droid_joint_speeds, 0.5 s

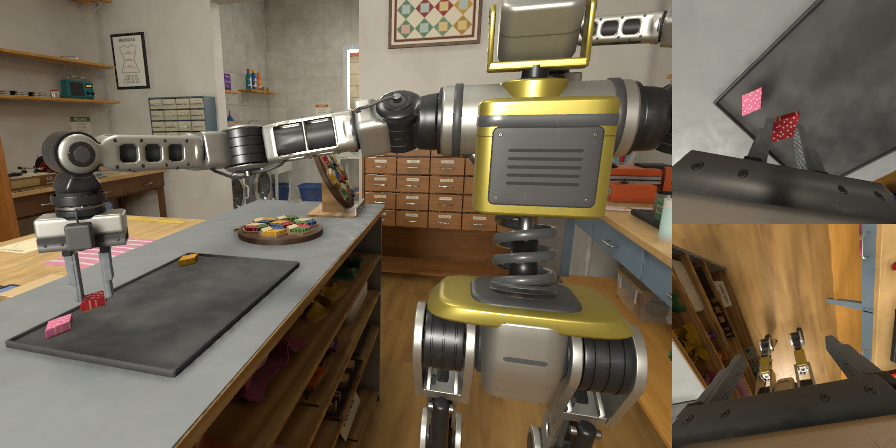R joints 128 29 -101 98 -56 94 -113, 393 -89 295, 0 0 -100, 0 -100 0, 110. L joints 131 105 40 57 104 93 -120, -286 637 67, 0 1 -100, 61 -79 -1, 29. Torso joints 418. Base. Camera -755 106 313, 93 28 -24, 29 -96 -1

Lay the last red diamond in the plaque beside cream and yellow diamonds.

[0.00, 0.00, 0.00, 0.00, 0.00, 0.00, 0.00, 0.00, 0.54, -1.08, 0.56, 0.89, -1.05, -0.77, -0.35, 0.82, 0.000, 0.000, 0.000, 0.000]
